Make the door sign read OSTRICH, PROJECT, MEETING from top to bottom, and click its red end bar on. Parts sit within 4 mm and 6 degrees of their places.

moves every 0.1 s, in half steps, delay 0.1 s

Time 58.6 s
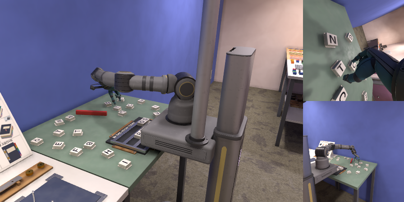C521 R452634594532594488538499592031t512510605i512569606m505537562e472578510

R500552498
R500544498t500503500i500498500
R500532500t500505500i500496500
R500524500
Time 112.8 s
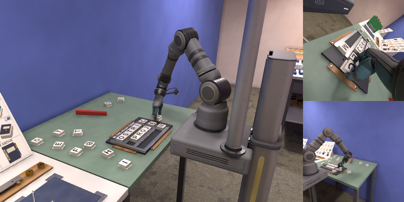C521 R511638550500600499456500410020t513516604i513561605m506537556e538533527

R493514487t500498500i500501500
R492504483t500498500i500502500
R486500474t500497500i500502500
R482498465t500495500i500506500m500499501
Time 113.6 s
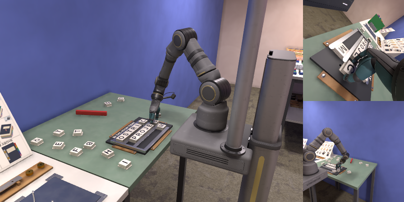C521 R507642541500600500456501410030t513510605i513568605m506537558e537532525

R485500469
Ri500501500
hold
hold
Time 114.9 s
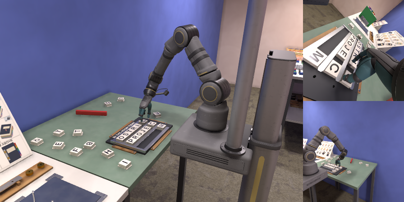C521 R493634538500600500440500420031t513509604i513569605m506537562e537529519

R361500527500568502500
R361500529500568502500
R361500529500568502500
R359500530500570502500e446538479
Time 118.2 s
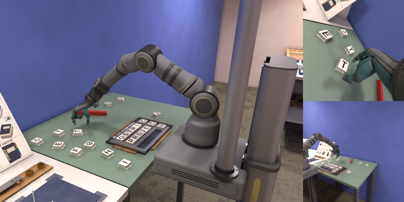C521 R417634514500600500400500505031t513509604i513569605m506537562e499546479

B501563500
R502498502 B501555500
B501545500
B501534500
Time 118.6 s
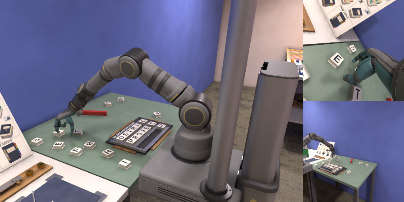C521 R405634490500600500400500505031t513509604i513569605m506537562e485546453

B500521500
hold
hold
hold
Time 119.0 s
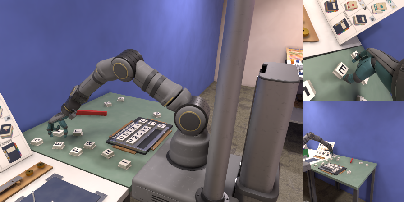C521 R402634486500600500400500505031t513509604i513569605m506537562e483546448

hold
hold
hold
R500520498
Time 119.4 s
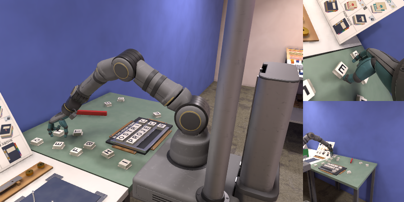C521 R403634486500600500400500505031t513509604i513569605m506537562e483546448

R499540496
R499550496
R500544498t500503500i500497500
R500532500t500505500i500495500
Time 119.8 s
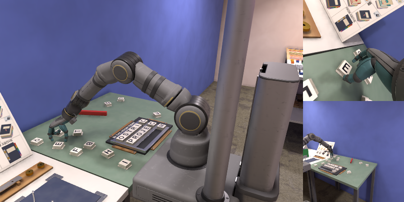C521 R402641485500600500400500505030t513510604i513569605m506537562e481549450

R500524500t500505500i500495500
R500514502t500505500i500495500
R500508500t500504500i500496500
Rt499500500i500499500
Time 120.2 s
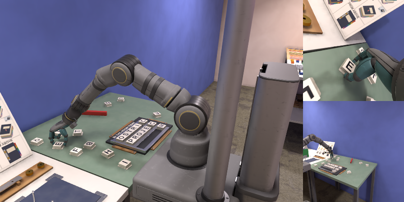C521 R402644485500600500400500505022t513515605i513563605m506537562e481551451

R502498500t500511498i501488498
R502480500t502525493i503475492m500500497
R505462503t504534487i505467486
R521452512500502500500t503528491i504473490
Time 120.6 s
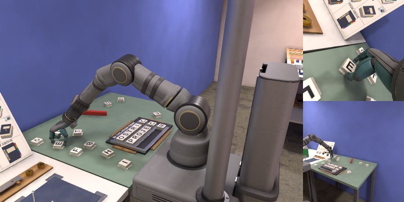C521 R403642485500600500400500505018t513518604i512560605m506537560e481549450

R546452524500504500500t502522494i503479493m500500497
R585460542500508498500t501516497i503484496
R617466556500512498500t500511498i502489498m500500497e559434517
R640478567500514498500t500508499i502492499m500500497e567438524
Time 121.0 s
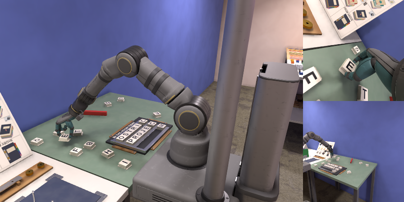C521 R411635490500600500400500507019t513517604i513560605m506537557e486543451

R647488570500514500500t500505499i501495499e567448526
R649498569500514500500t500504499i500496499m500500498
R647500570498514500500t500502499i500498499m499500500
R647500570498514498500t500504499i500496499m500500501
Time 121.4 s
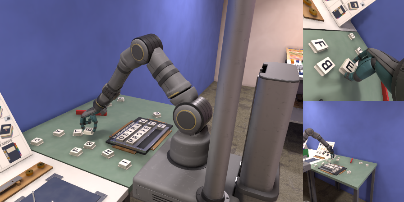C521 R435633501499600501401499516020t512516604i513561605m506537554e497533455

R647500571500514498500t501509499i501492499
R647500570500514498500t502516497i502485497
R647500570500516500500t502525493i503476492
R645500570500514500500t502523494i503478493m500501499
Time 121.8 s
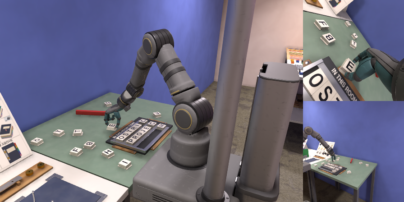C521 R463633515500600500403499525019t513517604i512560605m506537555e508529461

R645500570500514500500t502521495i503480494m500501498
R644502568500514498500t501517496i503484496
R644500568498514498500t501513497i502488497
R645500570500514498500t501509498i501491498m500500499e530518541
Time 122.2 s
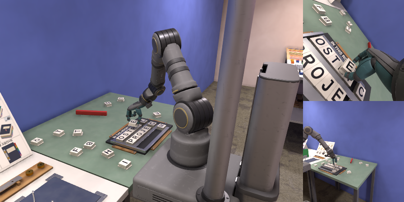C521 R485633525499600500405499532019t513517604i513560605m506538553e514529465

R647500570500516500500t500507499i500493499e530524544
R645504570500516500500
R640508567500514500500t501510498i501490498
R615514554500512498500
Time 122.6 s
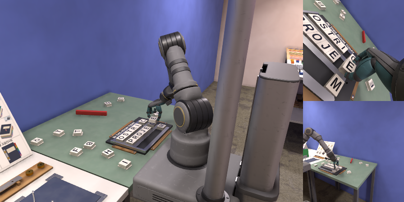C521 R509633537499600500409499540020t512516604i512561605m506538553e519533473

R583518539t501509499i501491499
R544514521t501508499i501492499
hold
Rt501506499i501493498m500500501
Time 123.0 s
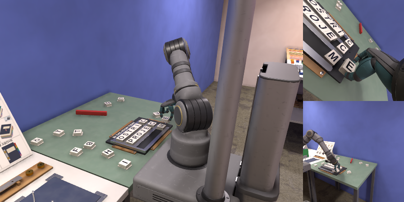C521 R523636544500600499410500544020t513517604i513561606m506538553e525539480

Rt500505500i500495499m500499502
Rt500504499i500496499m500499503
Rt500506499i501495499
Rt500507499i501494499
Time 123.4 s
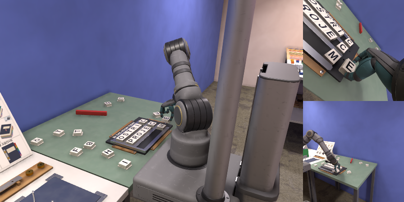C521 R523636544500600500410500544020t513516604i512561605m506537555e525539480

R498500498t500509499i501491499
Rt501513497i502487497m500500499
R496500499m500500498
Rt501510498i501490498
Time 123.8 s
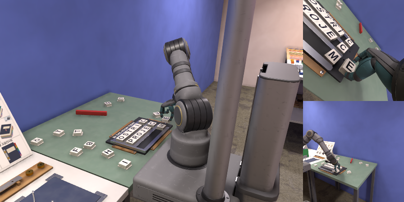C521 R523636544500600500410500544019t513517604i513560605m506537555e524539480

Rt500508499i500492499m500501498
R500498500
Ri501493498
R500506498500502500500t501505500i501495499m500500501
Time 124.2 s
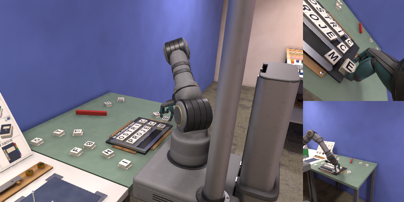C521 R523636544500600500410500544020t512516604i512560606m506538553e524539480

R495522497500504500500t501504499i501496499m500499503
R493532497t501506499i501495499
R495532497t501508499i501493499
R493522489t501511498i501490498m500500499
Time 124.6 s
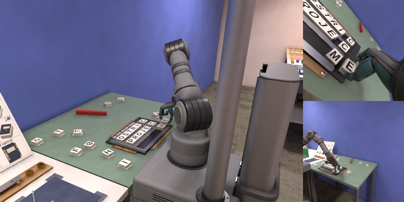C521 R522640543500600500411500546020t513516604i513561605m506537556e524540480

R486512476t501515497i501485497
R483504471i501486497m500501498
R486500472t501513498i502487497
R489500480t500506499i501494499
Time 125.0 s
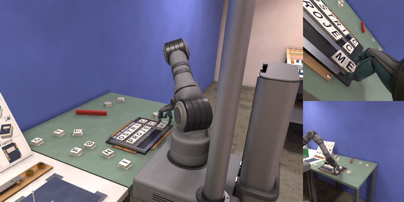C521 R521642540500600500411500546019t513517604i512560605m506538554e524540480

Rt501500500i501500500m500499501
Rt500499500i500501500
Rt500499500i500502500
Rt500498500i500502500
Rt500497500i500503500
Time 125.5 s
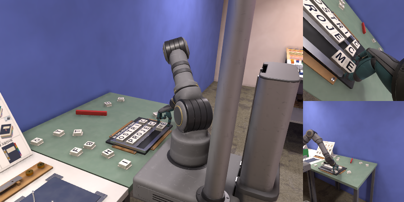C521 R520642538500600500411500546023t513514605i513563605m506537555e524538479

R500500500t500494500i500506500m500500503
Rt500496500m500500505
Ri500504500m500500505
Rm499500504
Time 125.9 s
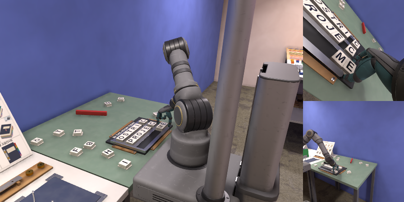C521 R520642538500600500411500546030t513510605i513568605m506537559e524538479

Rm499500503
hold
Rm500500501
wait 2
R498480500
R499462504500502500500
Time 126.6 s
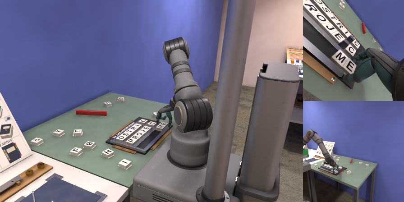C521 R520642538500600500411500546030t513510604i513569605m505537562e524538479

R493452524500512500500
R486460548500524500500
R475476590500544500500
R468490624500560500500
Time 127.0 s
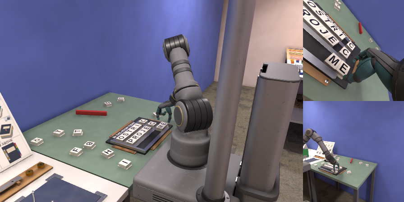C521 R518635542500600500415500553030t513510605i513569605m505537562e522536477

R461504646502570500500
R461516648502570500500
R466526622502558502500
R475530588502544502500
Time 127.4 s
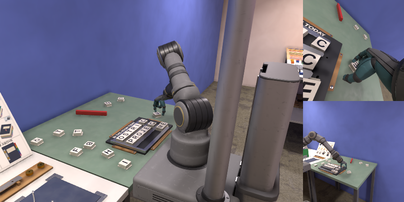C521 R513636566500600499441501581030t513510605i513569605m505537562e516548483

R486522548
R495512522504512499500
hold
hold
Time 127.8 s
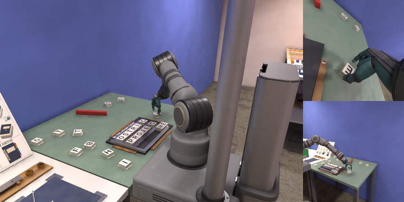C521 R510639574500600500453500589030t513510605i513569605m505537562e514553486

hold
R500510500
R502522500t500503500i500497500
R502528500t500505500i500495500e497518507
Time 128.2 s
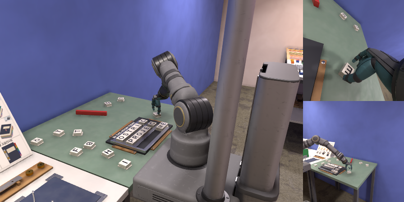C521 R510640574500600501454499589030t513510605i513569605m505537562e514554486

R502524500t500505500
R500516500t500505500i500495500
Rt500504500i500496500
R500504500i500495499
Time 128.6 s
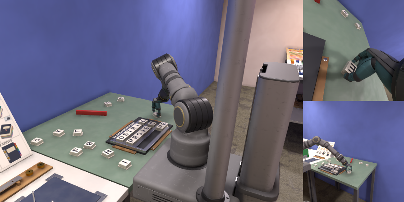C521 R510644574500600501454499589023t513515605i513564606m505537562e514556487

R500498500t501516497i502483496m500500499
R500482500t503529491i504471490m500500497
R500462498498502500500t503532488i504470488
R503452493498516500500t503529490i502473490m500500497
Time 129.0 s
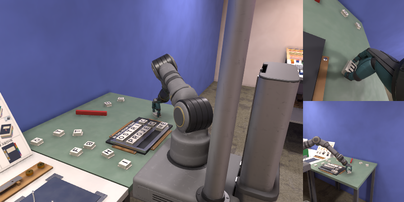C521 R511643574500600501454499589018t513517604i517560605m505537560e514555486

R505452487500536500500t503525492i498476491m500500497
R511460475500564498500t505521494i497479493
R514468464500586498500t507517496i494482495m500500497
R517480457498602498500t507514497i499487497
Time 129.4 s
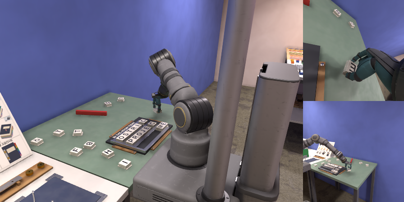C521 R512635572500600500476500597018t512518604i514560605m505537557e507548479

R519490457500608500500t504510498i500491498m500500498e370556431
R519496459500610498500t500507499i501493499m500500498
R520494461502610498500t498505499i501495499m500501498
R520494461501612496500t498504499i501496499m500501500
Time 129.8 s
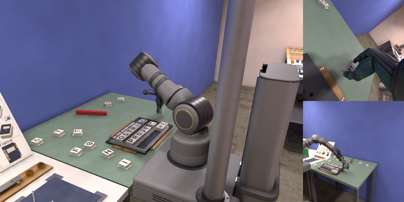C521 R515634564499600499537502593019t516517605i512561605m505537554e487560469

R521496458501612496500i501497500m500500502
R521498458501612496500t499506499i501495499m500500503
R521500456500610498500t500511498i501490498
R521500456500610498500t500516497i502484496m501500500e515556529
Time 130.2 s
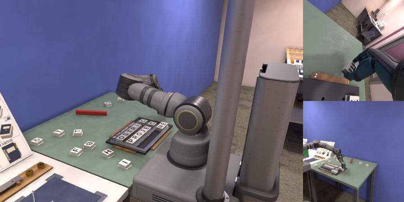C521 R519633558499600500585501552020t514517604i513561605m505537556e481574466

R521502456498610498500t501518496i502483496m500500498
R521506456498610498500t500517496
R521510458498608498500t500515497i502485497m500500498
R519516465498588498500t500513497i502486497
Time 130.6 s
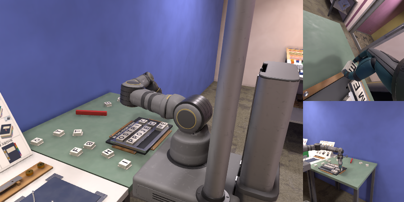C521 R522633552499600501600501499019t514518604i512561605m505537555e485579471

R513518475498564498500t500511498i502488498m500501499
R507516484498536500500t500509498i501491498
Rt500507499i501492499
R502502498t500505499i501494499
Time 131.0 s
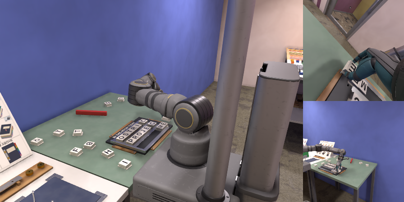C521 R524636547500600500590500457019t513517604i513561605m505538553e491580478

Rm500499501
Rt500505499i501495499m500499502
Rt500506499i501494499
Rt500509499i501491498
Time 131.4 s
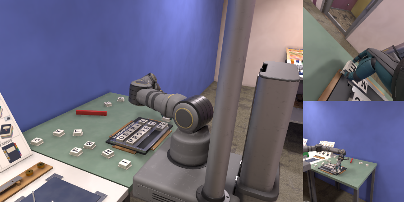C521 R524636546500600500590500455020t513517604i513561605m505537554e491580478

Rt500513498i501487497m500500499
Rt500514497i501486497
R502500500t501514497i501487497m500501498
Rt501512498i501488498
